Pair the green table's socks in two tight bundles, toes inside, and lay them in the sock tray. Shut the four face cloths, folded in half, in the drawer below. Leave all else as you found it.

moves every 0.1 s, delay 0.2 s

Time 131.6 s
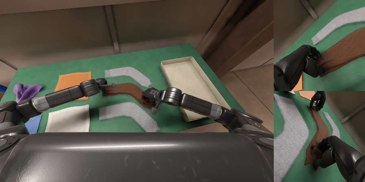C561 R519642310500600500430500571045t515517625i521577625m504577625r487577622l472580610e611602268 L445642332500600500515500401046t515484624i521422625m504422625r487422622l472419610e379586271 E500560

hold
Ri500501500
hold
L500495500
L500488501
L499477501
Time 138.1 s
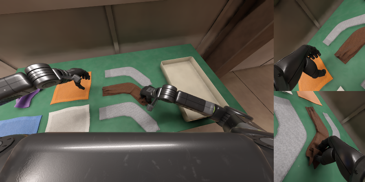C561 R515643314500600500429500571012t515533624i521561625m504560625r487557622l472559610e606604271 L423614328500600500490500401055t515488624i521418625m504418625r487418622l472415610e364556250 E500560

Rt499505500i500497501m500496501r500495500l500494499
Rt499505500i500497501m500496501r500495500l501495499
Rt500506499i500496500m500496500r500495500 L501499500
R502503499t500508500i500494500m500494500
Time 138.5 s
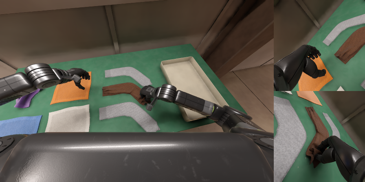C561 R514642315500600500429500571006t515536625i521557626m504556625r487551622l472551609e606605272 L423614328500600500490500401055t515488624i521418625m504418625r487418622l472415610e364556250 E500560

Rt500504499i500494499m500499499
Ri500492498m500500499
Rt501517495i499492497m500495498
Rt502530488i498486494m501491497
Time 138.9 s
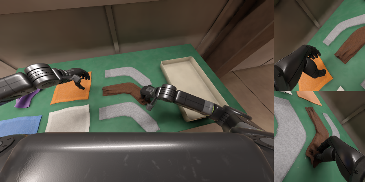C561 R514642315500600500429500571003t515535626i521553626m504554626r487547622l473549609e606605272 L423614328500600500490500401055t515488624i521418625m504418625r487418622l472415610e364555249 E500560

Rt504541480i498480490m501488495
Rt505541479i499478490
hold
R502503500
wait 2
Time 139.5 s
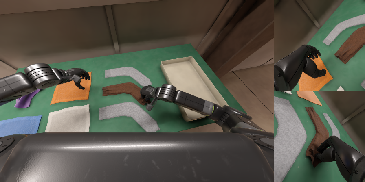C561 R514642315500600500429500571000t515538626i520553626m504553626r487547622l473549609e606605272 L423614328500600500490500401055t515488624i521418625m504418625r487418622l472415610e364555250 E500560

hold
R501498501499500499500
R501497501498500498500
R500493502496500496500
R499490502495500495500
R498488503494500494500
R498489503494500494500
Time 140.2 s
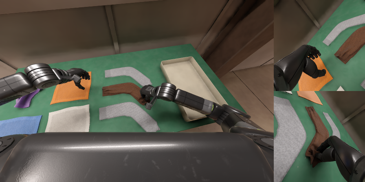C561 R514641315502600498430503571000t515538625i520554626m504553626r487547622l473549609e604604274 L423614328500600500490500401055t515488624i521418625m504418625r487418622l472415610e363555249 E500560

R498490504494500494500
R497491505494500494500
R497493505494500494500
R496494504495500495500
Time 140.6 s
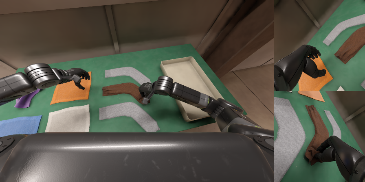C561 R513637315510599490430514570000t515538625i520554626m504553626r487547622l473549609e600603281 L423614328500600500490500401055t515488624i521418625m504418625r487418622l472415610e364555249 E500560

R497495503496500496500
R498496503497500497500
R499498502498500498500
R500499501499500499500
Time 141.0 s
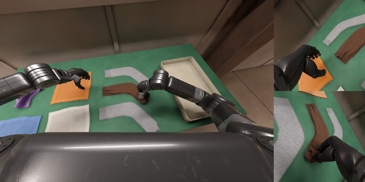C561 R512635317517597483432523569000t515539625i520554626m504553626r487547622l473549609e594602287 L423614328500600500490500401055t515488624i521418625m504418625r487418622l472415610e364555249 E500560

hold
hold
hold
R500498501499500499500
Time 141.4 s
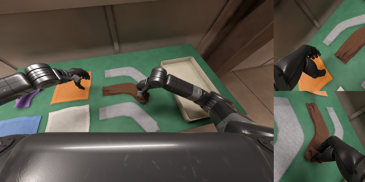C561 R512635317518596481432526569000t515539625i520554626m504553626r487547622l473549609e593602289 L424614328500600500490500401055t515488624i521418625m504418625r487418622l472415610e364555249 E500560

R498497502497500497500
R496495504494500494500
R495494505493500493500
R494494507492500492500
R494495507492500492500
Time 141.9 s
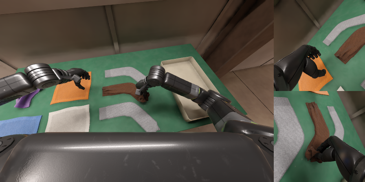C561 R511634318522595478433531567000t515539625i520554626m504553626r487547622l473549609e590601291 L423614328500600500490500401055t515488624i521418625m504418625r487418622l472415610e363555249 E500560

R494496507492500492500
R493497507492500492500
R493499507492499492500e479487518
R492500508493499492500e482481520
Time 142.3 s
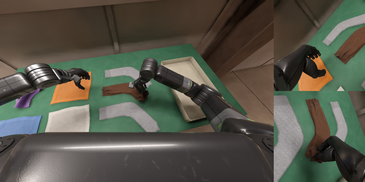C561 R509632320532589468437545564000t515539625i520554626m504553626r487547622l473549609e582599298 L424614328500600500490500401055t515488624i521418625m504418625r487418622l472415610e364555249 E500560

R493501508493500492500e483478520
R492502508492501492500e481478518
R492503508492500493500e480479517
R492504509492500493500e478479516
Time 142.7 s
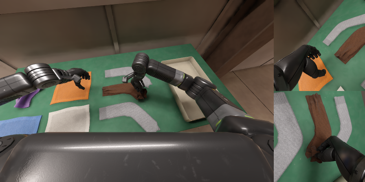C561 R506631323541582459442558558000t515539625i520554626m504553626r487547622l473549609e574592305 L424614328500600500490500401055t515488624i521418625m504418625r487418622l472415610e364555249 E500560

R492505509492500493500e476480514
R492506510493500492500e474482512
R491508510494500493500e472488508
R491510509495500494500e472495504
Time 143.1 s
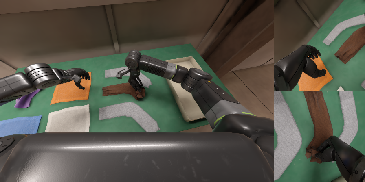C561 R503633325549572451449569551000t515539625i520554626m504553626r487547622l473549609e566585311 L424614328500600500490500401055t515488624i521418625m504418625r487418622l472415610e364555249 E500560

R492510507496500496500e476498501
R495509505497500497500
R498505503
hold
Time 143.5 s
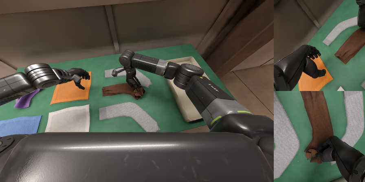C561 R500636329555563445455577545000t515539625i520554626m504553626r487547622l473549609e556581313 L424614328500600500490500401055t515488624i521418625m504418625r487418622l472415610e364555249 E500560

hold
hold
hold
hold
hold
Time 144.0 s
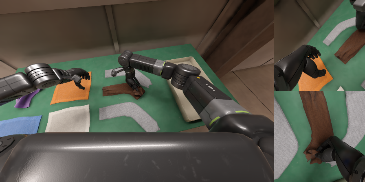C561 R499638330555562444456578544000t515539625i520554626m504553626r487547622l473549609e554581313 L424614328500600500490500401055t515488624i521418625m504418625r487418622l472415610e364556249 E500560

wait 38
R500500500
R500501500
R499502501
R499503501
R499503501
R499503501499500500500
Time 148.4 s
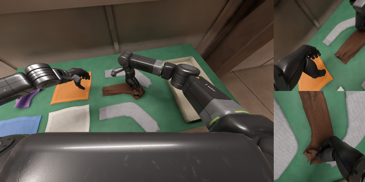C561 R499638330555562445456578544000t515540625i521554627m504554626r487547622l473549609e553582313 L424614328500600500490500401055t515488624i521418625m504418625r487418622l472415610e364556249 E500560

R499503501
R499503501
R500502501
R500501501
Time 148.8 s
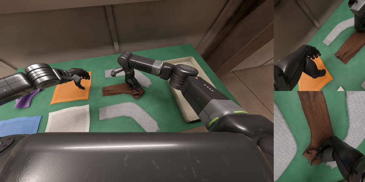C561 R498640331555561444456579543000t515540625i521554627m504553626r487547622l473549609e552582313 L424614328500600500490500401055t515488624i521418625m504418625r487418622l472415610e364556249 E500560

hold
hold
R501500499
R501499500
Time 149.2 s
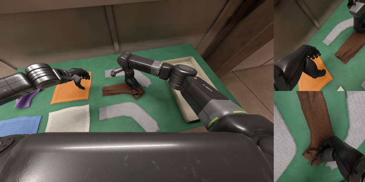C561 R498640331555562444456579543000t515540625i521554627m504553626r487547622l473549609e551582313 L424614328500600500490500401055t515488624i521418625m504418625r487418622l472415610e364556249 E500560

hold
hold
R501500499
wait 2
R502499499t505537480
R502497499t503529486i499482492m500491495r500502500l499502501
R501496499t501509495i500498498m500500498r500507500l499507501
R501496499t500491499i500508499m500510499r499519502l499518501
